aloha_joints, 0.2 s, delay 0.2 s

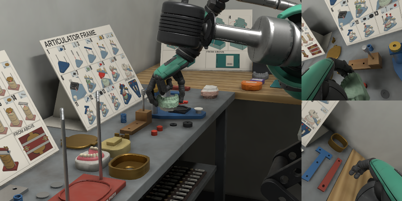R joints 130 88 -108 105 82 -66 19, 521 -430 174, 0 -2 -100, 100 -1 0, 68, tips 15 5 124, 24 88 126, 7 89 126, -10 40 65, -21 39 59. L joints 115 35 -104 123 67 -93 116, 452 70 92, -5 -3 -100, -89 -46 6, 60, tips 15 -8 124, 24 -85 125, 6 -81 125, -10 -43 56, -22 -42 51. Torso joints 197. Base. Camera -33 1378 479, 37 -89 -27, -93 -38 -1
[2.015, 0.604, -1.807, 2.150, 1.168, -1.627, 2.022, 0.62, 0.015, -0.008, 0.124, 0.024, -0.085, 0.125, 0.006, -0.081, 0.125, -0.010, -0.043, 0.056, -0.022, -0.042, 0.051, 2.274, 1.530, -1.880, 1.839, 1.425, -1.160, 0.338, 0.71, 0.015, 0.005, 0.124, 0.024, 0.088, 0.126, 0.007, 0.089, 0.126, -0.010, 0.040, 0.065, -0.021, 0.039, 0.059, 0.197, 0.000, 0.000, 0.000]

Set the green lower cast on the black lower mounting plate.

[2.000, 0.342, -1.788, 1.922, 1.314, -1.770, 2.323, 0.46, 0.016, -0.030, 0.121, 0.023, -0.073, 0.124, 0.006, -0.069, 0.122, -0.010, -0.044, 0.055, -0.021, -0.041, 0.051, 2.277, 1.531, -1.878, 1.838, 1.428, -1.163, 0.337, 0.71, 0.015, 0.006, 0.124, 0.024, 0.089, 0.125, 0.007, 0.089, 0.126, -0.010, 0.040, 0.065, -0.021, 0.039, 0.060, 0.196, 0.000, 0.000, 0.000]
